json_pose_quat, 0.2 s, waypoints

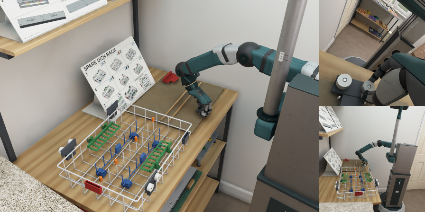R 91 526 39, 12 -4 -99, -17 -98 2, 9, tips 16 32 124, 15 67 125, 6 45 63. Base. Camera -1046 -105 998, 63 51 -58, 63 -78 0
{"arm": {"position": [0.091, 0.526, 0.039], "rotation": [0.013, 0.994, -0.087, 0.060], "gripper": 0.009, "thumb": [0.016, 0.032, 0.124], "index": [0.015, 0.067, 0.125], "middle": [0.006, 0.045, 0.063]}, "base": [0.000, 0.000, 0.000]}

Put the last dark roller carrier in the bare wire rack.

{"arm": {"position": [0.090, 0.529, 0.032], "rotation": [0.012, 0.994, -0.087, 0.059], "gripper": 0.000, "thumb": [0.016, 0.035, 0.123], "index": [0.016, 0.064, 0.124]}}
